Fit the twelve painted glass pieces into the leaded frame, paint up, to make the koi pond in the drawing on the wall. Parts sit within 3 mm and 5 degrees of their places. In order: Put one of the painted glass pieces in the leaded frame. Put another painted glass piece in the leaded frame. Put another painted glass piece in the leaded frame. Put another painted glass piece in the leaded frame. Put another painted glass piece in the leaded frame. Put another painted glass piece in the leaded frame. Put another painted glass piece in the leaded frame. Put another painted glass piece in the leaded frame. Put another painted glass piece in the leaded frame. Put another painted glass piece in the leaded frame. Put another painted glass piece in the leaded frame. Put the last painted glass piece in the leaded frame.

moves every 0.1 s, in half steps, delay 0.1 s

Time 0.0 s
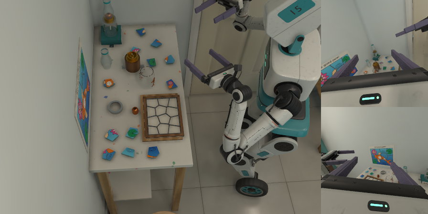C557 R557800562418507443447531579128e623867621 L546801504443511582582517555128e583864421

hold
B502500505
B508500517
B516500534
L497502497 B523501549
R496502496 B528502560
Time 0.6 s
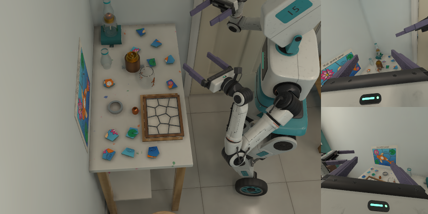C557 R550800556422507437442531575128e614867619 L542801496437511577578517561128e584864417

R498500496 B530502566
B531502567
L500500500 B529502564
B525501556
B520501543
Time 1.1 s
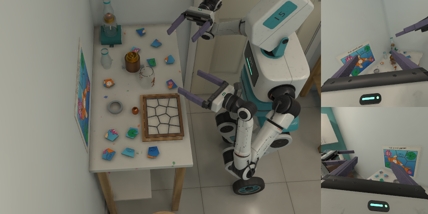C557 R526800527440507420425531559128e573867605 L533802468421511560561517578128e593864402

B513500527
B505500511
R503498506 L502498504
L502498504
hold
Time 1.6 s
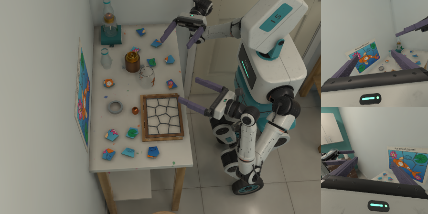C557 R521799519445507416421531554128e559867598 L532801461417510554555517582128e598864397

R499502499
hold
hold
hold
L493516496501500499460
L486536492504498496460
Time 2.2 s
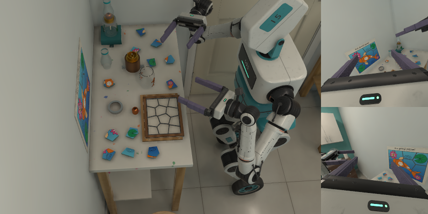C557 R521800519445507416421531554128e559867598 L532802461417510554555517582128e598864397

L473560486502492491460
L462576479498486487500
L455584475496480480461
L452586475495474476500
L452584475493472475500e493506510
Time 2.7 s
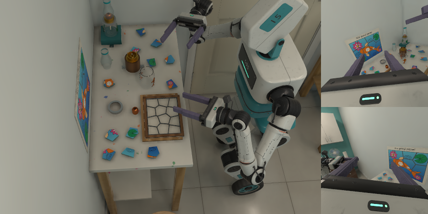C557 R521800519445507416421531554128e559867598 L522820456413521544547511588077e605872400

L454582474495472476500e486506515
L456582473496472475500e485506516
L456584473499472475500e481504518
L457584476499472475500e481506521
L458588478500472476500e480508525
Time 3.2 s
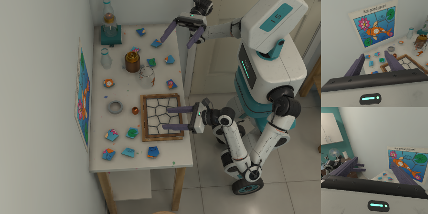C557 R521800519445507416421531554128e559867598 L509844449412543520524505597077e602874403

L461590478500472476500e483510528
L465594479502472474500e484510526
L470596483503472476500e489496506
L474602484503472479500e492486488
L480604487503478481500e501496490
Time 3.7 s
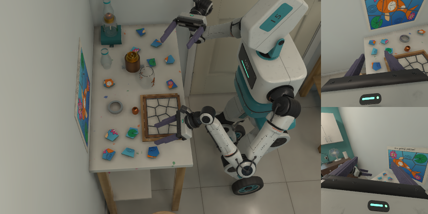C557 R521800519445507417422531554128e559867598 L499869444422563498499501600077e598875409

L485604489504484487500e509500490
L491594495501490493500e519506491
L497580497500496497500e523514499
L500558500
L500538500
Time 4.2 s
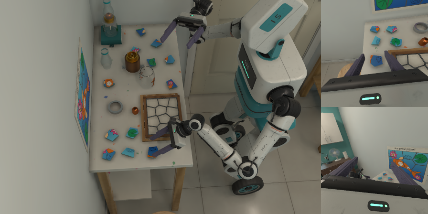C557 R521800519445507416421531554128e559867598 L496895442429569491487500599077e600876407

L500518500
L500506500
hold
hold
L503516500e504492487
L506530500e506484479
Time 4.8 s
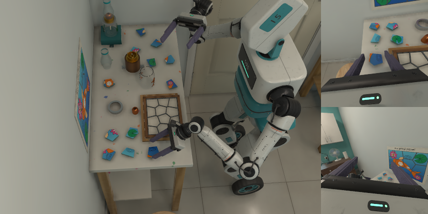C557 R521800519445507416421531554128e559867598 L496898442428569491488500599077e603878407

L503532500e505484480
L500524500e501486484
L500514500e500492489
L501506501
L500502500
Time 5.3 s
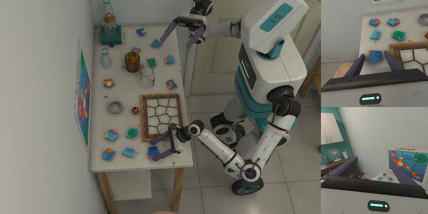C557 R521800519445507416421531554128e559867598 L497905442428569491488500599077e603874403

hold
L500500500501500499460
L500500500501500499460
L500500500500500500460
L500500500500500500460
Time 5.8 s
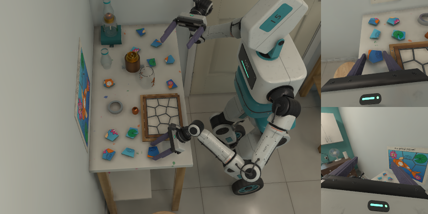C557 R521800519445507416421531554128e559867598 L497905442429570491488500599059e603874403

L500500500500500500490
L500500500500500500490
L501490501500502500490
L502474504500504500500
L503462508500512500500
L506462517500524500500
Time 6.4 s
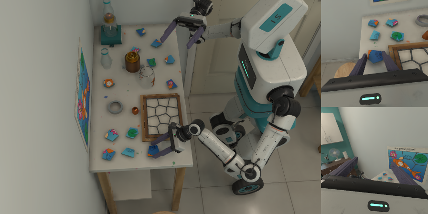C557 R521800519445507416421531554128e559867598 L497902442428570493490500600058e603873402

L510468525500534500500
L511474532500536500500
L513478536500536500500
L516480542500536500500
L517482546500536500500
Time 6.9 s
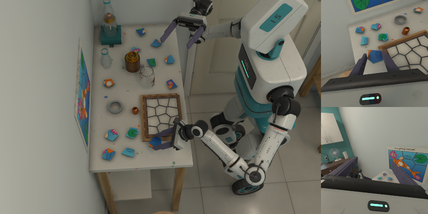C557 R521800519445507416421531554128e559867598 L500894450430570515521500598058e604867395

L519486550500536500500
L521488554501536501500
L522490556501536501500
L524490557500536500500
L525492558500536500500
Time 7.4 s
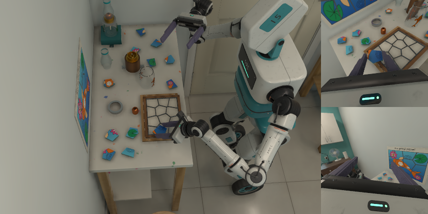C557 R521800519445507416421531554128e559867598 L506891465439569538553500585058e604864393

L525496558501536499500
L525498558501536499500
L524498557500534500500
L524500557500534500500
L523502554500536500500
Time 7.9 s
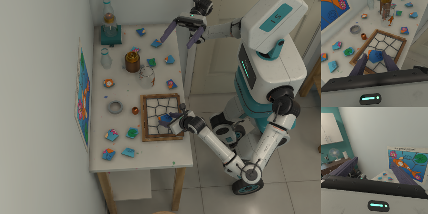C557 R521800519445507416421531554128e559867598 L513890481455570556578500563058e599863395

L522504550500536500500
L522506547500536500500
L519506545500536500500
L516508539500534500500
L516512533500534500500
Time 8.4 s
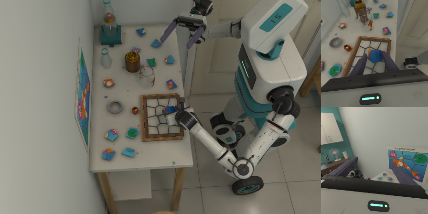C557 R521800519445507417421531554128e559867598 L519891494477570568595500532058e592863401

L515516528500534500500
L512520522500532500500
L508526515500524500500
L503530506
L501524501500502500500
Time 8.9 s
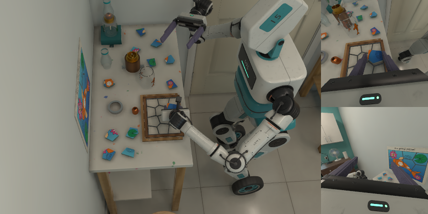C557 R521800519445507417422531554128e559867598 L522897500496570572600500506058e585864409

hold
hold
hold
L499506499
L500512497
L500514500
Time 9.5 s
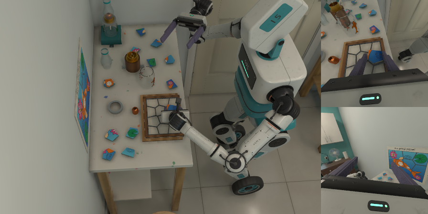C557 R521800519445507416421531554128e559867598 L522899500496570572600500506058e586865409

L500510500
L500508500
L500508500
hold
hold
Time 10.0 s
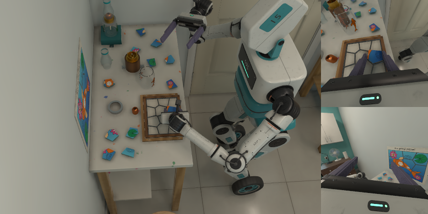C557 R521800519445507416421531554128e559867598 L522902500496570572600500506058e586866410

hold
L500500500500500500510
L500500500500500500509
hold
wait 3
L500492500
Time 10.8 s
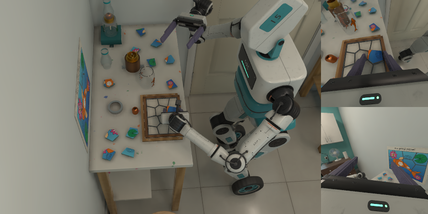C557 R521800519445507416421531554128e559867598 L522903500496569572600500506067e586866410

L500474503
L499458518501494501500
L498450547504486501500
L497454574506480500491
L498466591506480500500
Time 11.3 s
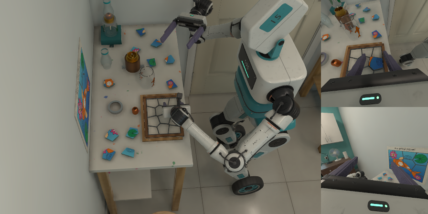C557 R521800519445507416421531554128e559867598 L522893507491568573599500513067e585864410

L497480598506482503500
L497488601506482503500
L498498602506482503500
L498506599506480503500
L498518585506480503500
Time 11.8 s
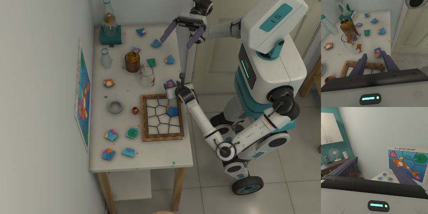C557 R521800519445507416421531554128e559867598 L521890534477564573595500530058e578867423

L498530567506482503500
L497536541504486501500
L499534516
L500524503
L499512499
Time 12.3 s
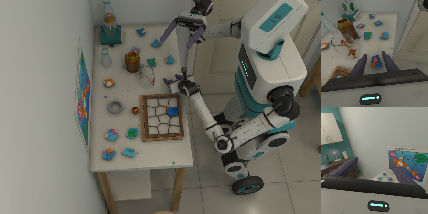C557 R521800519445507416421531554128e559867598 L521897547468562572591500541058e579873435

hold
hold
hold
L503516500500498500500
L504530498
L504532498
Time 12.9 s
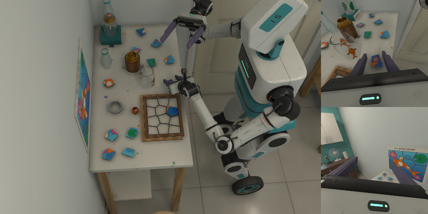C557 R521800519445507416421531554128e559867598 L521899547467562572591500541058e580874435

L501524499
L500516500
hold
hold
L500500500500500500460
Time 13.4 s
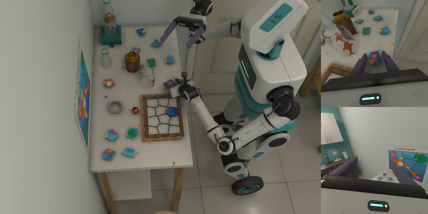C557 R521800519445507416421531554128e559867598 L522905546467561572591500542058e582876435

L500500500500500500460
L500500500500500500460
hold
L500500500500500500460
L500500500500500500490
L500496500500500500490
L499482499500500500490
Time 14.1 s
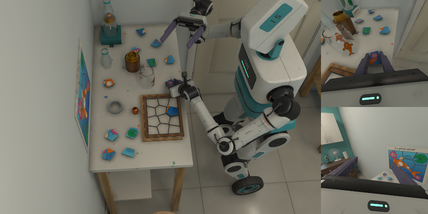C557 R521800519445507416421531554128e559867598 L522905546467561572591500542040e582876435

L500464494500504500500
L503450476500516500500
L505444453500528500500
L506452432500534500500
L508468415500536500500
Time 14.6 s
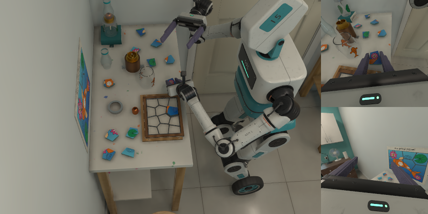C557 R521800519445507416421531554128e559867598 L522894539477562575596500529040e579870429

L508486409501538499500
L506500413501538499500
L506518432500534500500
L505532453500528500500
L503536476499516499500
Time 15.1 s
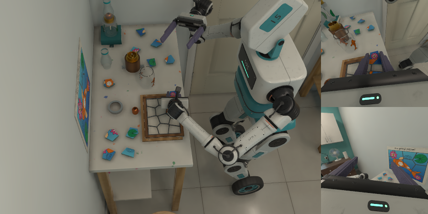C557 R521800519445507416421531554128e559867598 L524894518503561579600500496040e579864417

L501530493
L500518500
hold
hold
hold
L500506500
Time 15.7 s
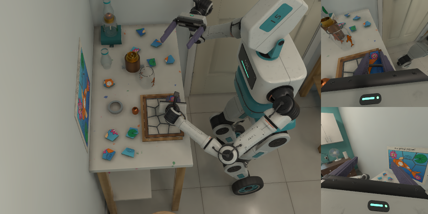C557 R521800519445507416421531554128e559867598 L524899516507562578600500492040e579865419

L500514500
L500516500
L500512500
L500508500500498500500
L500508500
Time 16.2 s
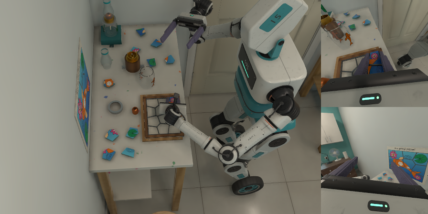C557 R521800519445507416421531554128e559867598 L524902516507562578600500492040e580866419

hold
hold
L501500499500500500510
L501500499500500500509
hold
hold
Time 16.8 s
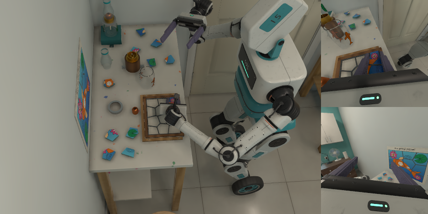C557 R521800519445507416421531554128e559867598 L524903516506562578600500493040e581867419

hold
hold
L500498500
L497484497500498500500
L493468493500494500500
L484464482500482500500
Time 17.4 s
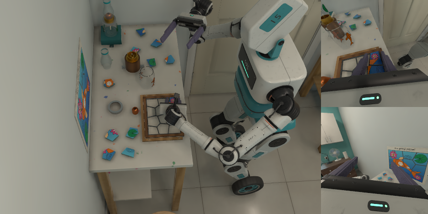C557 R521800519445507416421531554128e559867598 L523900515505562579600500494049e581866418

L475468468500470500507e523498467
L464472453501466501500
L455478445501464501500
L448482436500464500500
L443484429500466500500
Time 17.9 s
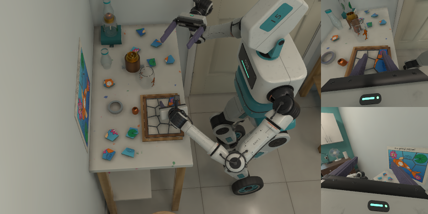C557 R521800519446507416421531554128e560867598 L514893504482562577597500523056e586864409

L439486422500466500500
L436490416500464500500
L434492415500464500500
L433494414500466500500
L433496414500466500500
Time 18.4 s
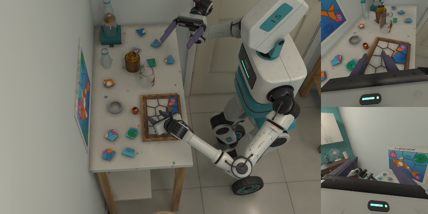C557 R521800519445507416421531554128e560867598 L497889482458562567585500553056e590861402

L433498414500466500500
L434502415499464501500
L437504418499464501500
L440506423500464500500
L443508429500464500500
